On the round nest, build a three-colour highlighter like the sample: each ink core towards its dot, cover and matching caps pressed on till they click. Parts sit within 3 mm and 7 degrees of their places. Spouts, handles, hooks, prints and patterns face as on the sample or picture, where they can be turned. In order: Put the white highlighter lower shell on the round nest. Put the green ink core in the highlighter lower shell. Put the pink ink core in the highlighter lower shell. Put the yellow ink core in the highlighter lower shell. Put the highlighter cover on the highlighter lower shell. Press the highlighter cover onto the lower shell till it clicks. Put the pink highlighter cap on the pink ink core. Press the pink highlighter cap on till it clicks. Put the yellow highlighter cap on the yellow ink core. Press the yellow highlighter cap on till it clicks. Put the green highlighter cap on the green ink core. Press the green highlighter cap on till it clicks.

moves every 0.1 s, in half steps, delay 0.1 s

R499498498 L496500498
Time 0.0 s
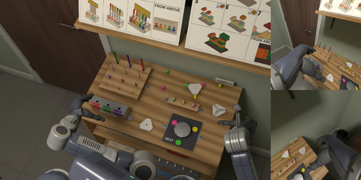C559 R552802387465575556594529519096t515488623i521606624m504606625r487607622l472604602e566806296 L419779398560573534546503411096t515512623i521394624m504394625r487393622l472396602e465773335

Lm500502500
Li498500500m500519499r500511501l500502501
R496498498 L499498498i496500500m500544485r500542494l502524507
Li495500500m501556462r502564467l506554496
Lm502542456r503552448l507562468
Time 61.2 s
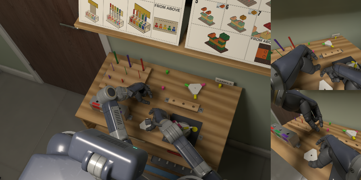C559 R463852413443582509517501598046t515505624i515589626m507544575r490541566l478539560e536826321 L466835434552582478462500408009t515470624i515436626m506457574r490459566l479461559e447823354

hold
R499498498
hold
hold
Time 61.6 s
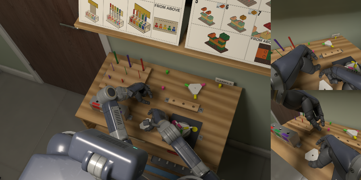C559 R462853414443582510518500598046t515505624i515589626m507544575r490541566l478539560e535826321 L466835434552582478462500408009t515470624i515436626m506457574r490459566l479461559e447823354

R496508497
R493520499
R493526499
R493526499
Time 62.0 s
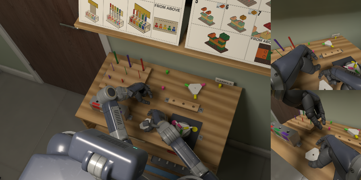C559 R461856414443582510518500598046t515505624i515589626m507544575r490541566l478539560e534827321 L466835434552582478462500408009t515470624i515436626m506457574r490459566l479461559e447823354

R493520499
R493516499
R497508499
R499504498
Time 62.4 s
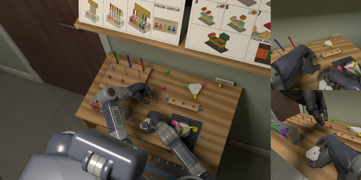C559 R460859414443582510518500598047t516505624i516589626m507544575r490541566l478539560e532828320 L466835434552582478462500408009t515470624i515436626m506457574r490459566l479461559e447823354

R499504498i499500500
Rt498500500
hold
R499502498
R499500498t498504500i499497500
Rt499505500i500496500
hold
R499500498t499505500i500496500
Ri500496500
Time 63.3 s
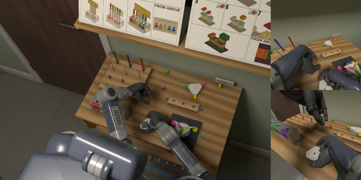C559 R460859414443582510518500598042t516508624i515586626m507544575r490541566l478539560e532828320 L466835434552582478462500408009t515470624i515436626m506457574r490459566l479461559e447823354

Rt500504500i500496500
Rt500504500i500496500
Ri500495500
Rt499502500i500497500m500500499r500500499
Rm500500498r500500498l501501498
Rm500500497r500500497
Rm500500497
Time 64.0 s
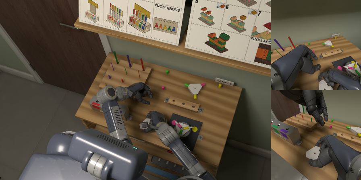C559 R460859414443582510518500598038t516510624i515583626m507544573r490541565l479539559e532828320 L466835434553582478462500408009t515470624i515436626m506457574r490459566l479461559e447823354

hold
hold
R501490497500502500500
R505478496500506500500e503498501
R514466493500516500500
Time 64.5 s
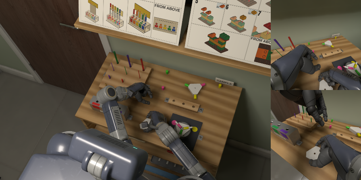C559 R460858414444582511519500598038t515510624i515583626m507544571r490541564l479540558e532828320 L466835434552582478462500408009t515470624i515436626m506457574r490459566l479461559e447823354

R525460488500528500500
R535460485500534500500
R541464484500536500500
R546468484499538498500
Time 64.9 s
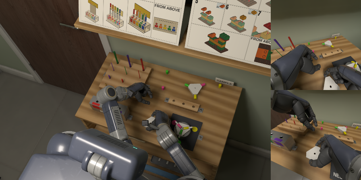C559 R467850412447582522539500592038t515510624i515583626m507544571r490541564l479540558e527831314 L466835434553582478462500408009t515470624i515436626m506457574r490459566l479461559e447822354

R548472483499538498500e467512469
R549478483500536500500t501503500m500500499r500500499l500500499e467510469
R549480483500536500500
R548482481500536500500
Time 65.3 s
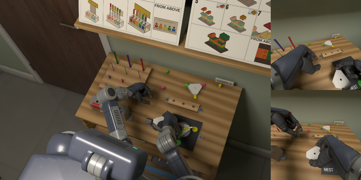C559 R478844409455582536563501577038t515510624i515583626m507544570r490541563l479540557e519834307 L466835434552582478462500408009t515470624i515436626m506457574r490459566l479461559e447822354

R550486480499536498500
R551492482499536498500
R551494482500536500500
R553500481500538500500
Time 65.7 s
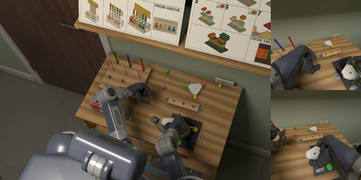C559 R490842406467582547582501557038t515510624i515583626m507544570r490540563l479540557e509835301 L466835434553582478462500408009t515470624i515436626m506457574r490459566l479461559e447822354

R551506482499536498500e460500482
R541514484501532497500e469498486
R531518487502526499500
R520516490500518500500
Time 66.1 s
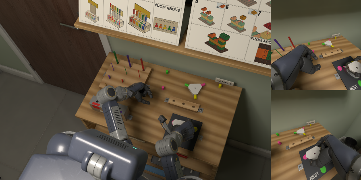C559 R500844403480582554594500534038t515510624i515583626m507544570r490540563l479540557e500835297 L466835434553582478462500408009t515470624i515436626m506457574r490459566l479461559e447822354

R513512494500512500500
hold
R499502498500502500500
hold
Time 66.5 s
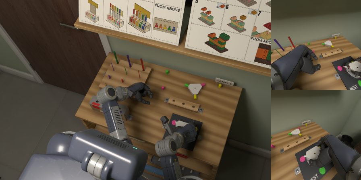C559 R503846403484582555596500527038t515510624i515583626m507544570r490540563l479540557e497835295 L466835434553582478462500408009t515470624i515436626m506457574r490459566l479461559e447822354

hold
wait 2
R501500497
hold
hold
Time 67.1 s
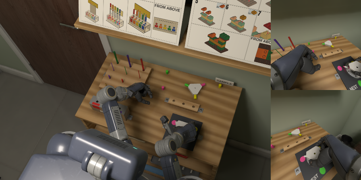C559 R503846403484582555596500527038t515510624i515583626m507544570r490540563l479540557e497835295 L466835434553582478462500408009t515470624i515436626m506457574r490459566l479461559e447822354

hold
R501504497498502501500
R501510497496502500500
R501512497
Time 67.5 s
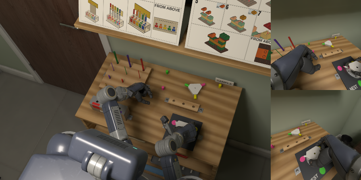C559 R503846403484582555596501527038t515510624i515583626m507544570r490540563l479540557e498835296 L466835434553582478462500408009t515470624i515436626m506457574r490459566l479461559e447822354

R501510497498502501500
R498508496
R499506498
hold
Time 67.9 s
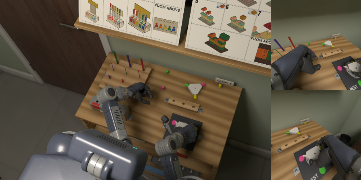C559 R503849403485583553597501525038t515510624i515582626m507544570r490540563l479540557e499835296 L466835434553582478462500408009t515470624i515436626m506457574r490459566l479461559e447822354

Rt500502500
Rt500501500i500499500
Rt500499500i500501500
Rt500498500i500502500
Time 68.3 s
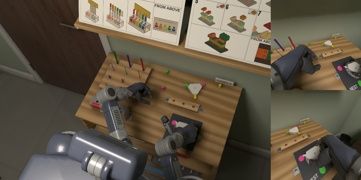C559 R503849403485583553597501525038t516510624i515583626m507544570r490540563l479540557e498835296 L466835434553582478462500408009t515470624i515436626m506457574r490459566l479461559e447822354

Rt500496500i500504500
hold
Ri500503500m500500502r500500501l500500501
Rm500500503r500500502l500500502
Rm500500503
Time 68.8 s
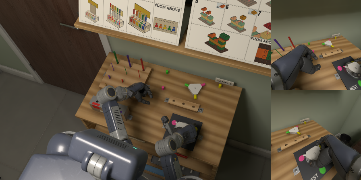C559 R503849403485583553597501525044t515506624i515587626m507544571r490540563l478540557e498835296 L466835434553582478462500408009t515470624i515436626m506457574r490459566l479461559e447822354

Rm500500502r500500502
Rl500500501
Rm500500501
hold
Rl501499501
R499494498
R499488498
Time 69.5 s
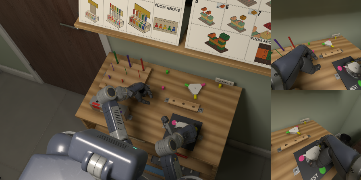C559 R503849403485583553597502525044t516506624i515587626m507544574r490540566l479539560e498835296 L466835434553582478462500408009t515470624i515436626m506457574r490459566l479461559e447822354

R501486497
R500488496t500504500i500497500
R498492496t500511500i500489500
R496496497500500504500t500511500
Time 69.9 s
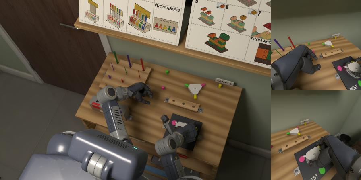C559 R503847402485583553597501525042t516508624i515586626m507544574r490540566l479539560e504835298 L466835434552582478462500408009t515470624i515436626m506457574r490459566l479461559e447822354

R495496498498500510500t500511500i500489500
R494494496496500515500t500509500i500489500
R491494495494498521500t500509500i500494500
R488494495494498523500t500502500i500494500
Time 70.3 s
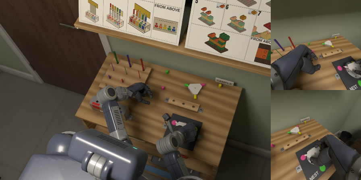C559 R502846402478583552596510525021t515521625i515571626m507544574r490540566l479539560e511835302 L466835434552582478462500408009t515470624i515436626m506457574r490459566l479461559e447822354

R488492495493500521500t500503500
R489492496494500521500t500502499i500495499l500500499
R489494496495500518500t500503499i500496499m500500498r500500498l500501498
R492498497495500513500t500502500i500500499m499500500r500500501l500501500
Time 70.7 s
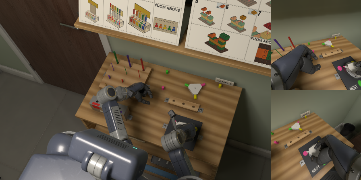C559 R499844402464580548593527525015t516525624i515566625m507544574r490540566l479539559e516834306 L466835434553582478462500408009t515470624i515436626m506457574r490459566l479461559e447822354

R496502497i500502500r500500501l500500501
R498508496499500503500
R499512498m500500501
R499514498
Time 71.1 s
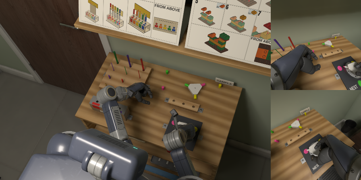C559 R498845401460579546592532524014t516526624i515567625m506544574r490540566l478539560e516834306 L466835434552582478462500408009t515470624i515436626m506457574r490459566l479461559e447822354

R499518498
R497522499
R494526501
R491530500i498504501
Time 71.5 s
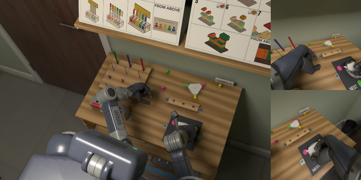C559 R499848401461579548592531524011t516526624i517561623m506543574r490540566l478539560e513835303 L466835434552582478462500408009t515470624i515436626m506457574r490459566l479461559e447822354

R489532501
R487534500i497510503
Ri496514505
Ri495517506
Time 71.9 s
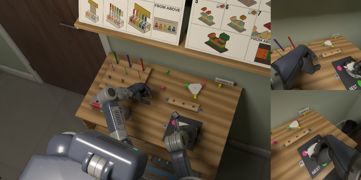C559 R500849402462578549592530524008t516526624i518555620m506543574r490540566l478539560e510835301 L466835434552582478462500408009t515470624i515436626m506457574r490459566l479461559e447822354

Ri495519506
Ri495520506
Ri495521506
R479532499i494523506
R479534499i494525506
R479536499i494526506
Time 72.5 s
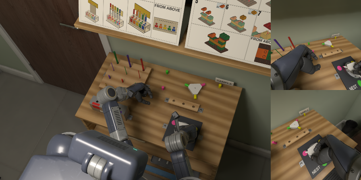C559 R500849402462578549592530524008t516526624i517555621m506543574r490540566l478539560e510835301 L466835433552582478462500408009t515470624i515436626m506457574r490459566l479461559e447822354

R479538499
Ri493529505
Ri493530505
Ri493532505
Ri493533505
R479538499i493532505 Lt500504500i500496500
R479532499i493533504 L503502505502502504500i500495500
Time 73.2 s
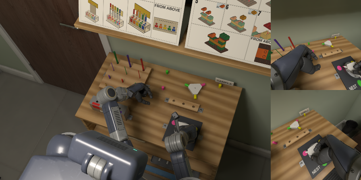C559 R500848402462578550592530524008t516526624i517555622m506543574r490540566l478539560e509835301 L466834433552582478462500408009t515470624i515436626m506457574r490459566l479461559e447822354

R481526498i493534504 L507504510506504508500
R484518499i493534503 L513508518512508516500
R488510499i493535502 L519512522518510523500
R493502499i493533501e528496515 L523512524519512526500
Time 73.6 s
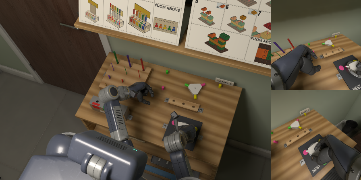C559 R499847402461578549592530524011t516526624i516562623m506544574r490540566l478539560e511835302 L467836435546587481459502409015t515474624i515432626m506457575r490459566l479461559e447823354

R497496499i494531500e528496517 L527510523520512528500
R499494503i495528500 L527508524522512527500
R498496505i495523499 L528510522522514527500
R501504506i496520498 L528508522522514527500
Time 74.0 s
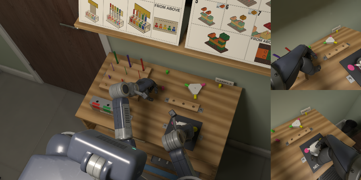C559 R496845401460579546592532525019t516526624i513577626m506544574r490540566l478539560e517834307 L471838441526596491450506414015t515474624i515432626m506457575r490459566l479461559e446823355

R503514505i497518498 L528508522522512527500
R504520505i497516498 L528510522522512527500
R504526505i497514499 L528512522522514527500e505496497
R503528505i498512499 L527514524522514527500
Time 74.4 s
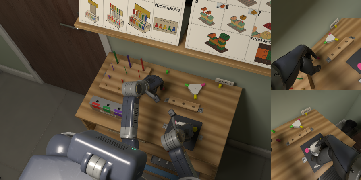C559 R496845402461579547592531524020t516526624i513579626m506544574r490540566l478539560e518834308 L477840446505600506440508421015t515474624i515432626m506457575r490459566l479461559e447822355

R500530504i498511500 L527516524522512527500
Ri498510501 L523520524523512529500
Ri498511501 L519522524520512528500
Ri498510501 L514526524520514528500
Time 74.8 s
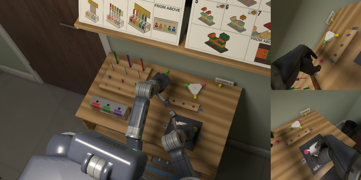C559 R498846402462579548592530524016t516526624i515571625m506543574r490540566l478539560e516834306 L482843452486596523430507429015t515474624i515432626m506457575r490459566l479461559e447822355

L511526522522514527500
Ri497511501 L506528517520512523500
Ri497511502 L503524514516510519500
L499518512511506514500
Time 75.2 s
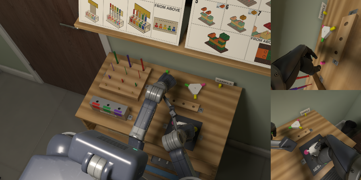C559 R498846402462579548592530524015t516526624i515569625m506543574r490540566l478539560e516834306 L484849457470587539423502436015t515474624i515432626m506457575r490459566l479461559e445823356

Ri497511502 L499510507506504508500
L499506503
hold
Ri497511501
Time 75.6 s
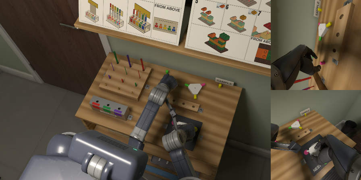C559 R498846402462579548592530524014t516526624i515568626m506543574r490540566l478539560e516834306 L484851459465582545421500439015t515474624i515432626m506457575r490459566l479461559e444824356

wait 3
L496502502
L495502504
hold
Ri498511500
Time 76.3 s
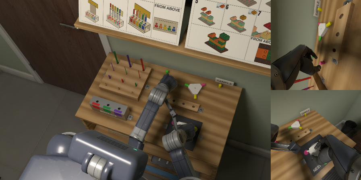C559 R498846402462579548592530524014t516526624i515567626m506543574r490540566l478539560e516834306 L484851459465582545421500439015t515474624i515432626m506457575r490459566l479461559e444824356

hold
hold
L496510502503500501500
Ri498510502 L494518505
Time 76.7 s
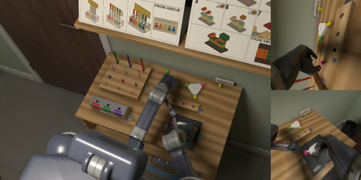C559 R498847402462579548592530524014t516526624i515568624m506544574r490540566l478539560e516834306 L484851459465582545421500439015t515474624i515432626m506457575r490459566l479461559e444824356

Ri498509502 L492524506
L489524510
Ri497509502 L489522510
L493516508
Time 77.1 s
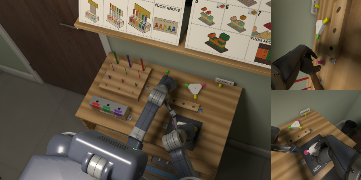C559 R498847402462579548592530524014t516526624i515568625m506544574r490540566l478539560e516834306 L482856461465582546421500439015t515474624i515432626m506457575r490459566l479461559e442825356

Ri497510502 L495510504
hold
hold
Lt501495500i500505500
Lt501494500i500506500
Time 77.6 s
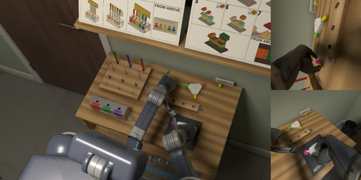C559 R498847402462579548592530524014t516526624i515567625m506543574r490540566l478539560e516834306 L482858462465582546421500439015t515474624i515432626m506457575r490459566l479461559e442825357

Lt500494500i500506500
Lt500495500i500506500
Lt500496500i501506500
Lt500496500i501506500
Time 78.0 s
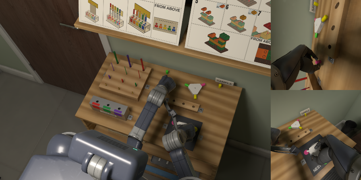C559 R498847402462579548592530524014t516526624i515567625m506543574r490540566l478539560e516834306 L482858462465582546421500439006t515468624i515438626m506457574r490459566l479461559e442825357

Lt500498500i500503500
Lt500496499i500505498m500500499
L498500501t501494498i501507497m500500497r500500497l500500498
Lt500492498i501508498
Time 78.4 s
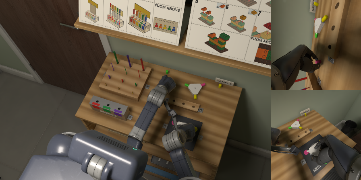C559 R498847402462579548592530524014t516526624i515568625m506543574r490540566l478539560e516834306 L482858462465582546421500439003t515466625i516441626m506457574r490459566l479461559e442825357

Lm500500497l500500497
Lm500500497r500500497
Lt501493498m500500497l500500498
L498498501
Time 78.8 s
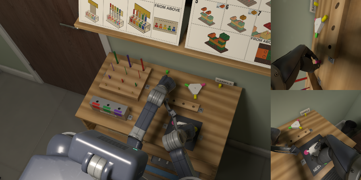C559 R498847402462579548592530524014t516526624i515567625m506543574r490540566l478539560e516834306 L482858462465582546421500439002t515466625i516442626m506456571r490460562l479461557e442825357

Ri498509502 L497490499497500499500m500500497r500499498l500499498
L498482496496500495500
L498474492486500489500
L497472486476500483500e519488506
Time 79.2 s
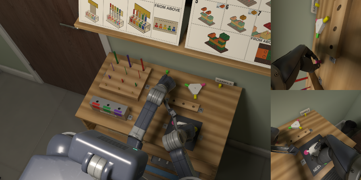C559 R498846402462579548592530524014t516526624i515567626m506543574r490540566l478539560e516834306 L482856461466583545421500439002t515466625i516442626m506456567r490459560l479460554e442825357

L496474478472500478500e521486506
Ri497510501 L498478472471500476500
L499482470471500476500
L498486468471500476500
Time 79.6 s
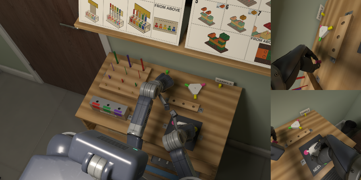C559 R498846402462579548592530524014t516526624i515567626m506543574r490540566l478539560e516834306 L482851456480594528421501439002t515466625i516442626m506456567r490459559l479460554e446822358

L497492466469498477500
L497496466469498477500
L498498468469500477500
L498500468469500477500
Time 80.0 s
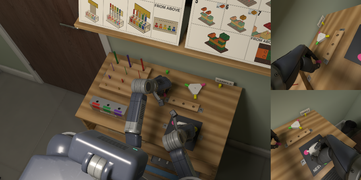C559 R498846402462579548592530524014t516526624i515567626m506543574r490540566l478539560e516834306 L483849447496600506421501439002t515466625i516442626m506456567r490459559l479460554e447821360

Ri497511501 L499502467471500476500
L499504465471500476500
Ri498511501 L499506465469500477500
L501506466469500477500e506494504
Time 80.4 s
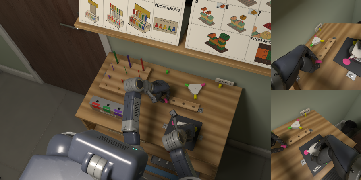C559 R498846402462579548592530524014t516526624i515567625m506544574r490540566l478539560e516834306 L484849439514598484421501439002t515466625i516442626m506456567r490459559l479460554e448820361

L504506467469500477500e508494503
L504508467471500476500
L504510467471500476500
L504512467469500477500
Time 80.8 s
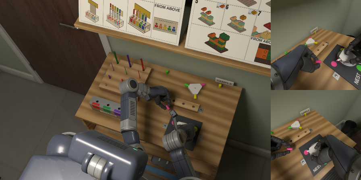C559 R498847402462579548592530524014t516526624i515567625m506544574r490540566l478539560e516834306 L485850430530588462421501438002t515466625i516442626m506456567r490459559l479460554e448820361

L507512468469500477500
L508512467471500476500
L508512471474500479500
L508510476479500484500
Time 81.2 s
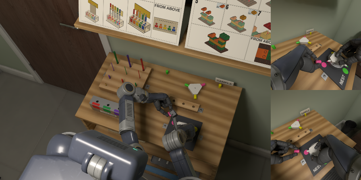C559 R498847402462579548592530524014t516526624i515567625m506544574r490540566l478539560e516834306 L488851422544570444421500438002t515466625i516442626m506456567r490459559l479460554e448820361

Ri497510502 L506508484483500488500
L503506492489500492500
L501502497
Ri497510501
